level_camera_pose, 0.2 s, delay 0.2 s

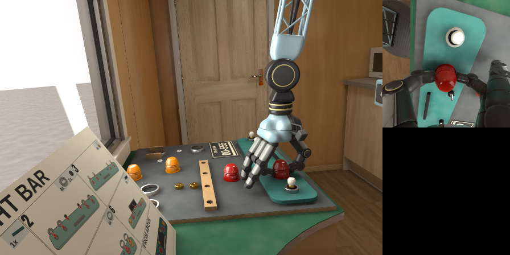R 225 343 698, -1 100 0, -98 -1 -20, 38, tips 0 -33 157, 30 108 170, 0 28 160, -30 96 176. Base. Camera 381, -2 26 97, 100 9 0
R556586424499600500402499480038t500500500i500500500m500500500r500500500 B500500500

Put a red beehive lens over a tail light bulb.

R556587424499600500402499481023t500508497i500501499m500488496
